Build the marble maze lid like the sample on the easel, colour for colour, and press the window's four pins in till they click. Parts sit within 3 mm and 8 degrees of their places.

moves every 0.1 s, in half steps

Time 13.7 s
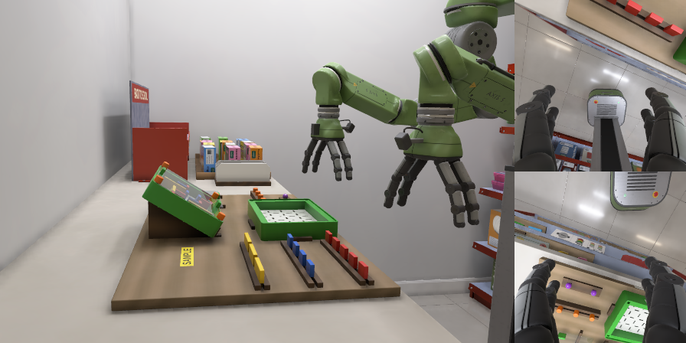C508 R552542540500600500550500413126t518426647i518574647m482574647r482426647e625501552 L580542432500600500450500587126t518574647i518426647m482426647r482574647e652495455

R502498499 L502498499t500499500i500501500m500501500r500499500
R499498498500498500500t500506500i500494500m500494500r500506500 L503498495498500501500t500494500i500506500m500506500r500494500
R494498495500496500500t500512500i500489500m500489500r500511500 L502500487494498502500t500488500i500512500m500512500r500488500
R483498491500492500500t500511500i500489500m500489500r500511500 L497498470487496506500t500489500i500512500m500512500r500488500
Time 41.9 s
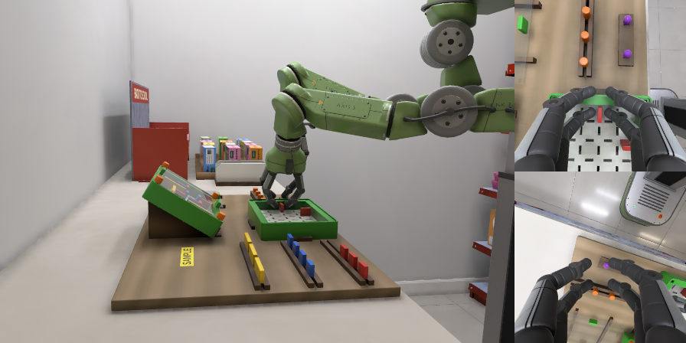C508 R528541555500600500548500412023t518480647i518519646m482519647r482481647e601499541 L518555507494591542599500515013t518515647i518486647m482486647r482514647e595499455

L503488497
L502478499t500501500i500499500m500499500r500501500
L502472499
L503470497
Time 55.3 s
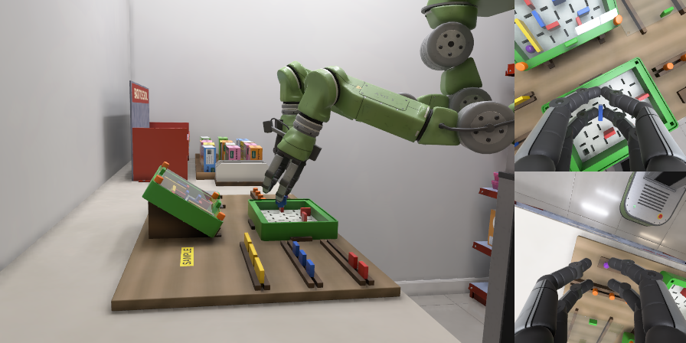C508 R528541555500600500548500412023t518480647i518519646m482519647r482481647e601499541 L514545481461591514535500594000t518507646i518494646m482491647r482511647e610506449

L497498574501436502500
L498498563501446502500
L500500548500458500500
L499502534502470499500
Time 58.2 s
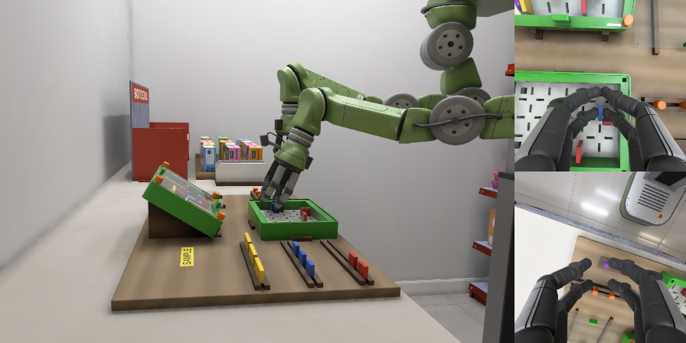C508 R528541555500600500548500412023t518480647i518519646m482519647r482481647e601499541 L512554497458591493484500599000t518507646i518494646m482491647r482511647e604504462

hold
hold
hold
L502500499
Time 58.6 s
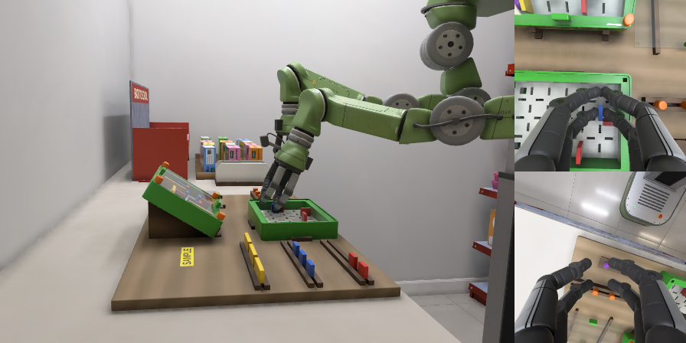C508 R528541555500600500548500412023t518480647i518519646m482519647r482481647e601499541 L512554497458591493484500599000t518507646i518494646m482491647r482511647e604504462

L502502499
Lt500500499i500500499m500503498r500497498
Lt500504500i500496500m500498499r500501499
Lt500506501i500493501m500495500r500503500
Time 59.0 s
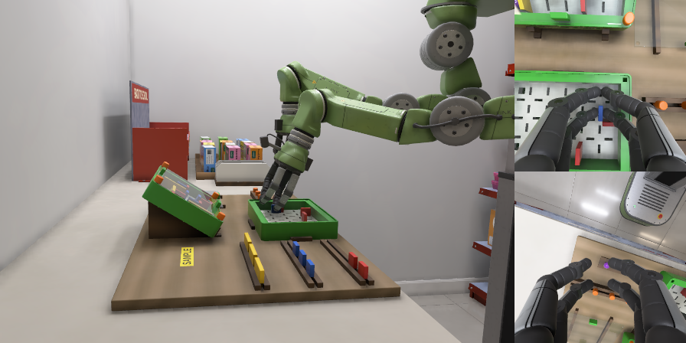C508 R528541555500600500548500412023t518480647i518519646m482519647r482481647e601499541 L512555497458591493484500599001t518509646i518492646m482490647r482511646e604504462

Lt500506501i500493501m500495500r500503500
L503500497m500496500
L503498497m500498500
L501488498
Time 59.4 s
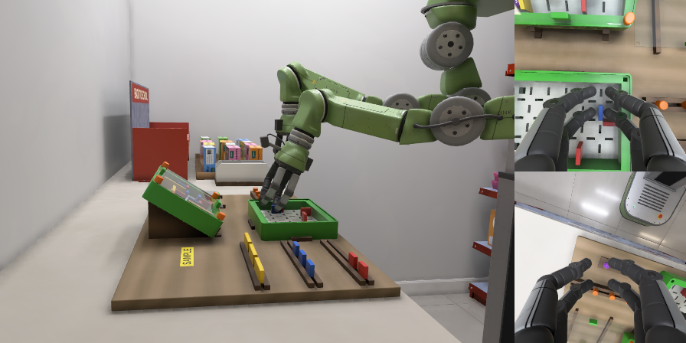C508 R528541555500600500548500412023t518480647i518519646m482519647r482481647e601499541 L512554497458591493484500599012t518514647i518486647m482486647r482514646e604504462

L502478499t500502500i500498500m500499500r500502500
L502472499
L503470497t500501500m500499500
L503478491500506500500
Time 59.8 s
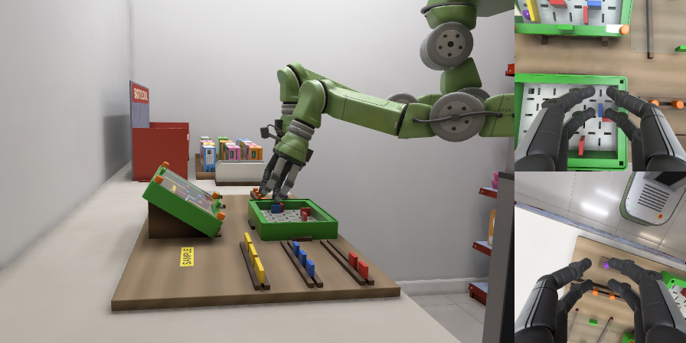C508 R528541555500600500548500412023t518480647i518519646m482519647r482481647e601499541 L512549497458591494485500599015t518516647i518485647m482485647r482515646e604502462

L504492480500512500500
L504500465500522500500
L506498450500534500500
L508498429500546500500
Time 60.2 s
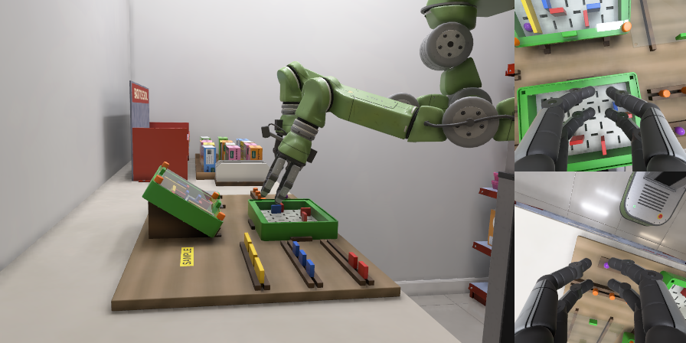C508 R528541555500600500548500412023t518480647i518519646m482519647r482481647e601499541 L513548489458591502506500600015t518515647i518485647m482485647r482516646e607504456

L510498414500556500500
Re498498501 L511500403500566500500e520522446
L513500396500572500500
L514500392500574500500
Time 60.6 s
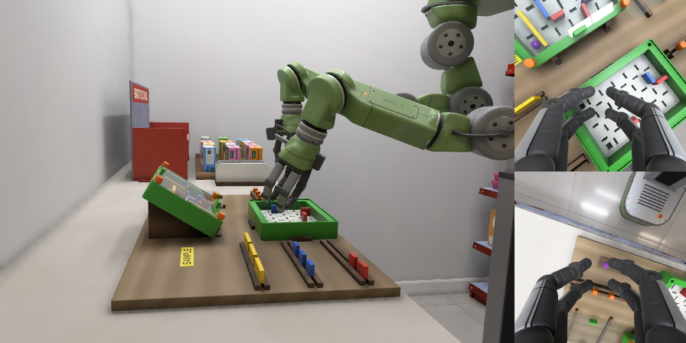C508 R528540555500600500548500412023t518480647i518519646m482519647r482481647e601499541 L515548468464590523553500585015t518515647i518485647m482485647r482516646e613508444

L512498392500574500500
L512498394498572499500
L515498395498570501500
L513498404500564500500
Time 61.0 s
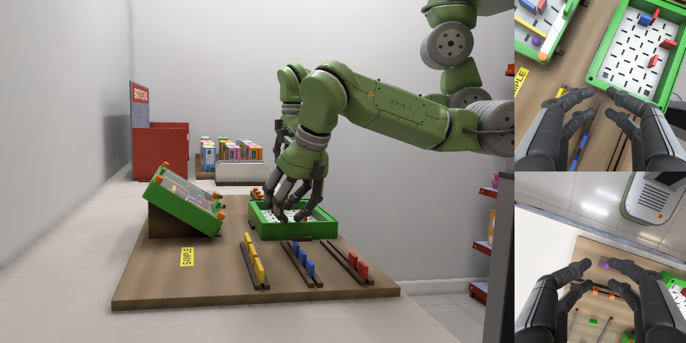C508 R528541555500600500548500412023t518480647i518519646m482519647r482481647e601499541 L519548445480590538589500546015t518515647i518484647m482485647r482516646e607506434

L513500417499556498500
L510500436498544499500
L508502456498530501500
L505510474500518500500
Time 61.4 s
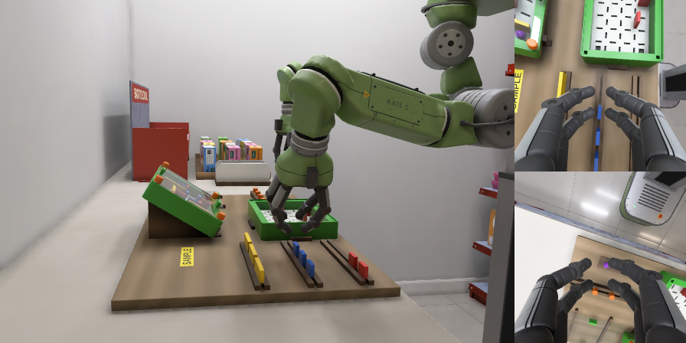C508 R528540555500600500548500412023t518480647i518519646m482519647r482481647e601499541 L520549432492590542598500518015t518515647i518484647m482485647r482516646e600502427

L505516488500510500500
L505516496
L502510499
L502506501
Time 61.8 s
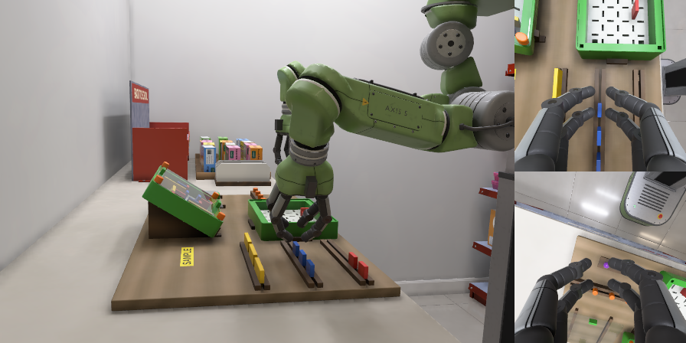C508 R528540555500600500548500412023t518480647i518519646m482519647r482481647e601499541 L521552432494591542599500515015t518515647i518484647m482485647r482516646e599503426

hold
hold
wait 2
L500504500
L500508500
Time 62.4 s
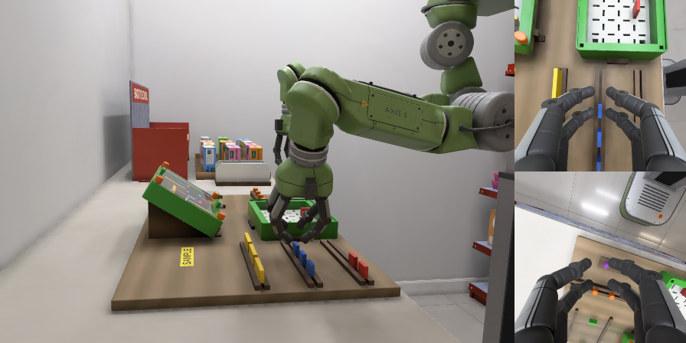C508 R528540555500600500548500412023t518480647i518519646m482519647r482481647e601499541 L521553432494591542599500515015t518515647i518484647m482485647r482516646e599503426

L500510500
L502512499
L502510501
L502506501t500497500i500503500m500503500r500498500
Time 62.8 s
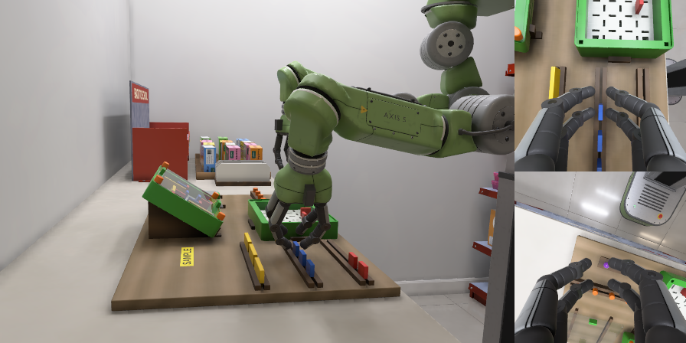C508 R528540555500600500548500412023t518480647i518519646m482519647r482481647e601499541 L520556432494591542599500515015t518515647i518485647m482485647r482516646e599504426

Lt500495500i500505500m500505500r500496500
L502500499t500495500m500505500r500496500
Lt500495500i500505500m500505500r500496500
Lt500495500i500505500m500505500r500496500
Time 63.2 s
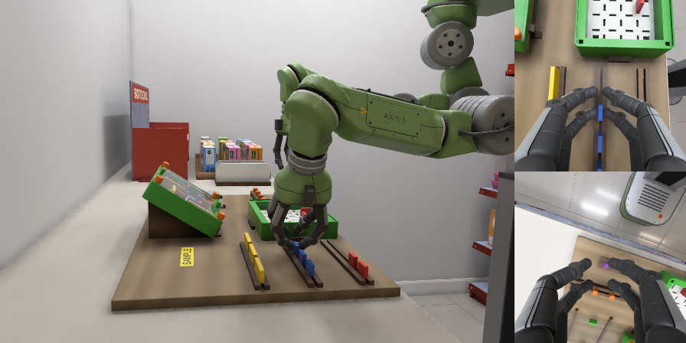C508 R528540555500600500548500412023t518480647i518519646m482519647r482481647e601499541 L520556432493591542599500515003t518509647i518490647m482490647r482512646e599504426

Lt500495500i500505500m500505500r500496500
L502496499t500496500i500505500m500501500r500501500
L502486499t500498499i500503498m500505498r500496498
L502474501t500495497i500508496m500510495r500490496
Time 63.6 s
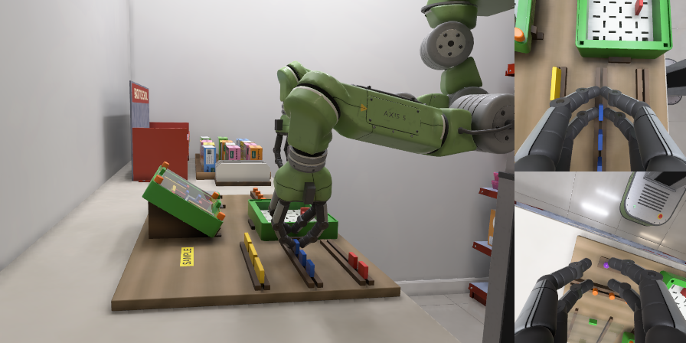C508 R528540555500600500548500412023t518480647i518519646m482519647r482481647e601499541 L520554432493591542599500515000t518506647i518493647m482492647r482512647e599504426

L505458509t500498498i500504497m500506497r500494498e499488502
L506450521
L506460540
L507478560
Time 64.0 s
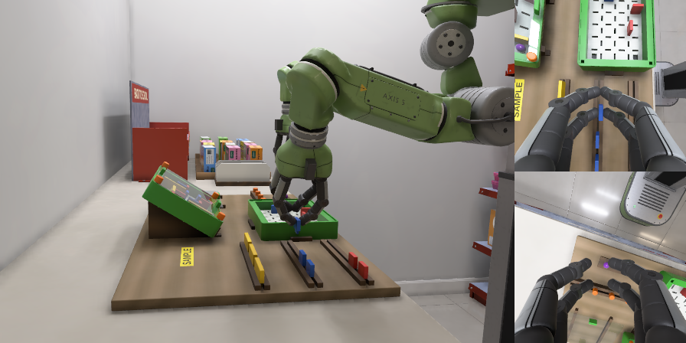C508 R528540555500600500548500412023t518480647i518519646m482519647r482481647e601499541 L521546438493591542599500515000t518506646i518493646m482492647r482511647e600501428

L512492582
L512498599
L515500613
L515498623
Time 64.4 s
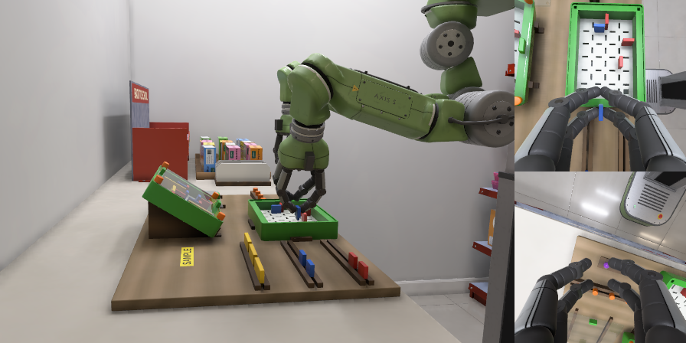C508 R528540555500600500548500412023t518480647i518519646m482519647r482481647e601499541 L523545461493591541599500515000t518506646i518493646m482492647r482511647e603502436

L515498627e506510542
L515500623e502510541
Re498500501 L515500613e499508538
L512498599
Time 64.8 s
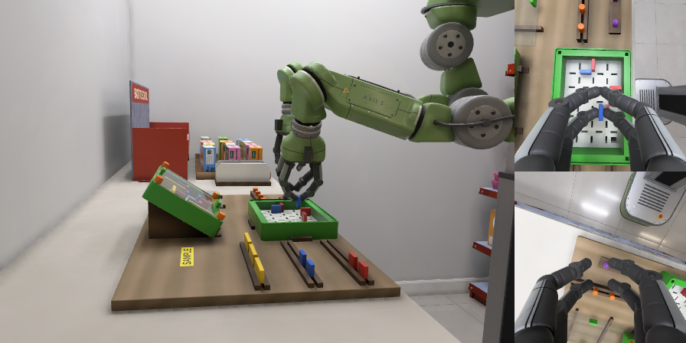C508 R528540555500600500548500412023t518480647i518519646m482519647r482481647e601499541 L526546484494591541599500515000t518506646i518493646m482492647r482511647e604504445

L511498580
L509504560
L507512538
L504518520
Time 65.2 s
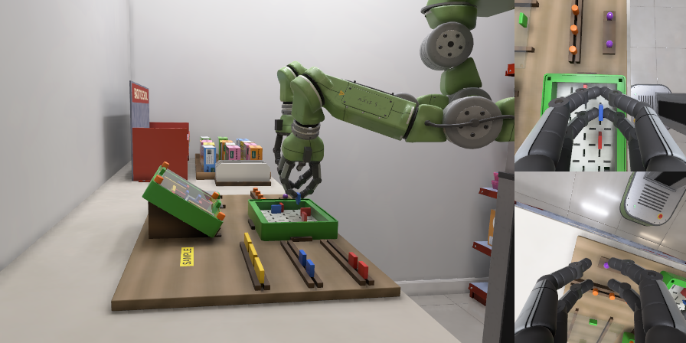C508 R528541555500600500548500412023t518480647i518519646m482519647r482481647e601499541 L527547498494591541599500515000t518506646i518493646m482492647r482511647e604504450

L504516505
L502510501
L504506499
L503502497
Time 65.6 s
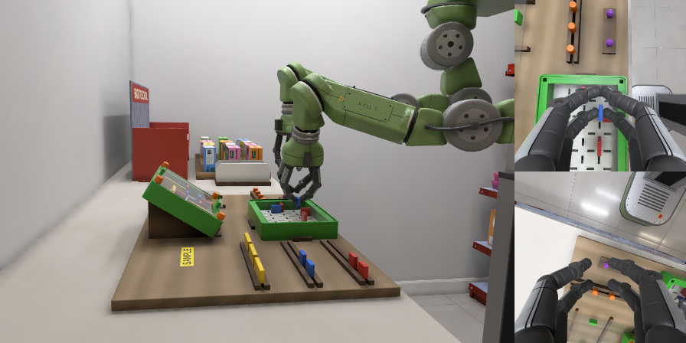C508 R528541555500600500548500412023t518480647i518519646m482519647r482481647e601499541 L527550500494591542599500515000t518506646i518493646m482492647r482511647e604505451

hold
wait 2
L502500499
L499502498
L501508498
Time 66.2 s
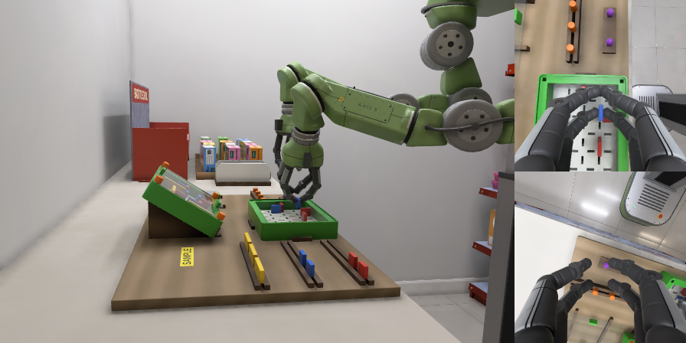C508 R528541555500600500548500412023t518480647i518519646m482519647r482481647e601499541 L527550499494591542599500515000t518506646i518493646m482492647r482511647e604506450

L501512498
L502512499
L502512499
L504510499
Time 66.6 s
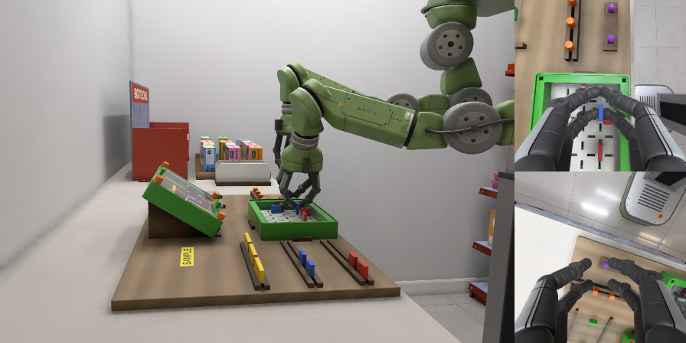C508 R528541555500600500548500412023t518480647i518519646m482519647r482481647e601499541 L527553499494591542599500515000t518506646i518493646m482492647r482511647e604507450

L504504499
hold
L501500498
hold
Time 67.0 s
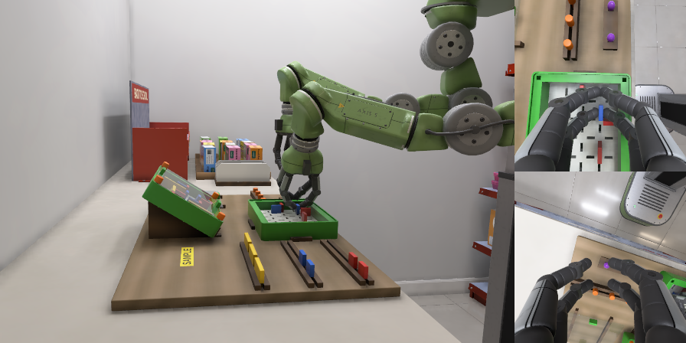C508 R528541555500600500548500412023t518480647i518519646m482519647r482481647e601499541 L527554499494591542599500515000t518506646i518493646m482492647r482511647e605507450

hold
L502500499
L504502499i500503499
L504502499t500501500i500501500m500503499r500497499
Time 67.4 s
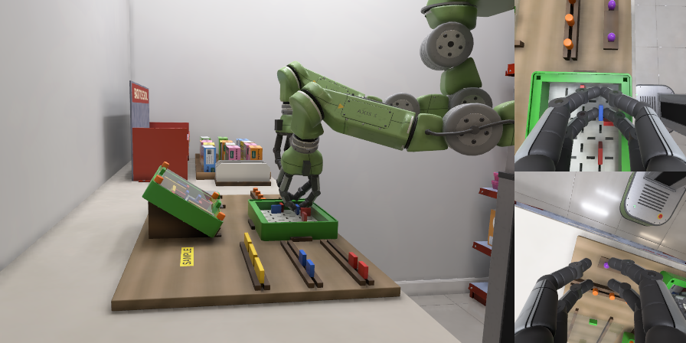C508 R528541555500600500548500412023t518480647i518519646m482519647r482481647e601499541 L527554499494591542599500515000t518506646i518493646m482492647r482511647e605507450

Lt500505500i500496500m500498499r500500499
Lt500507501i500493501m500495500r500503500
Lm500495500
Lm500495500
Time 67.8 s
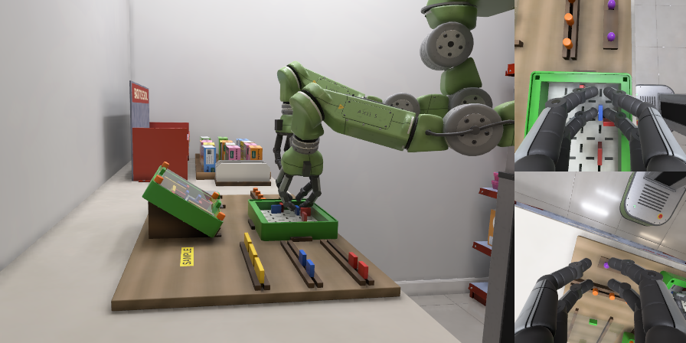C508 R528541555500600500548500412023t518480647i518519646m482519647r482481647e601499541 L527555499494591542599500515008t518512647i518488646m482488647r482513646e605507450

Li500498500m500498500
L501488498t500501500
L501478498t500502500i500498500m500499500r500502500
L502470499
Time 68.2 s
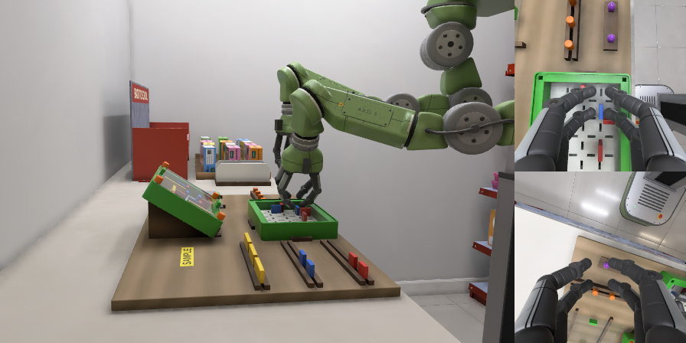C508 R528541555500600500548500412023t518480647i518519646m482519647r482481647e601499541 L527552499493591542599500515012t518514647i518486647m482486647r482514647e604506450

L504472499
L503480491m500499500
L502492479
L498498459
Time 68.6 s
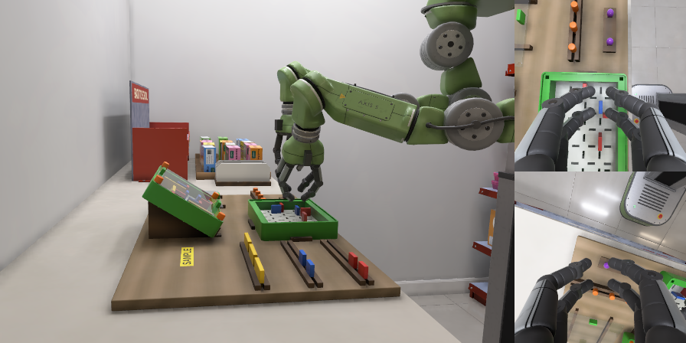C508 R528541555500600500548500412023t518480647i518519646m482519647r482481647e601499541 L527549497493591542599500515014t518515647i518485647m482485647r482516647e605505450

L496498438
L496498418
L497500399
L495500383
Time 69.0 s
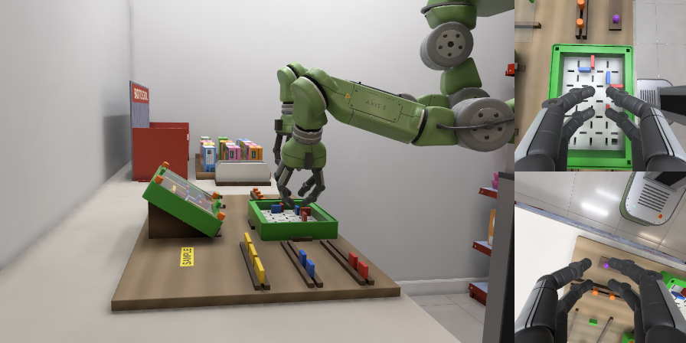C508 R528541555500600500548500412023t518480647i518519646m482519647r482481647e601499541 L526548480493590542599500515015t518515647i518485647m482484647r482516647e606505444

L494500375e494500460
L494498373e490498459
L494498373e486492458
L494498373e481488458
